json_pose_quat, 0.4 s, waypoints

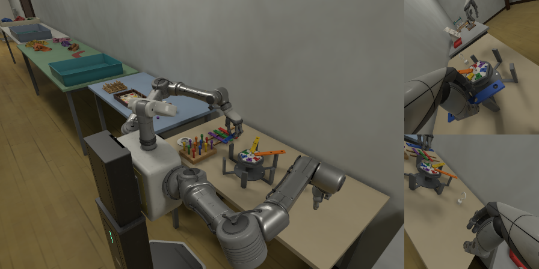R 416 -555 217, 1 0 -100, 94 34 1, 28, tips 15 29 134, 26 73 135, 7 73 135, -11 43 71. L 597 48 158, 1 0 -100, -17 99 0, 18, tips 16 -34 134, 26 -68 136, 7 -69 135, -12 -46 60. Base. Camera -362 -841 952, 54 66 -52, 77 -64 -1
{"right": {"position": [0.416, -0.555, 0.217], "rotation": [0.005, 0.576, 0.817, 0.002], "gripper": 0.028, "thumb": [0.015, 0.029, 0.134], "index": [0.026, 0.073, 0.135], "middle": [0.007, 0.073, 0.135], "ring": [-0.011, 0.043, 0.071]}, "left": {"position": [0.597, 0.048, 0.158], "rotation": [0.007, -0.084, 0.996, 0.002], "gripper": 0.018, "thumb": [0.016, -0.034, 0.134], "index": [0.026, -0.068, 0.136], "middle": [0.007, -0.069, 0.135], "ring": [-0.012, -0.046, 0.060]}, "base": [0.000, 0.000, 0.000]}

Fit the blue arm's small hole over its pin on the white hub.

{"right": {"rotation": [0.006, 0.576, 0.817, 0.002]}, "left": {"position": [0.522, -0.022, 0.156], "rotation": [-0.001, 0.167, 0.986, -0.001], "gripper": 0.003, "thumb": [0.016, -0.043, 0.131], "index": [0.025, -0.063, 0.134], "middle": [0.007, -0.065, 0.134]}, "base": [0.000, 0.000, -0.001]}
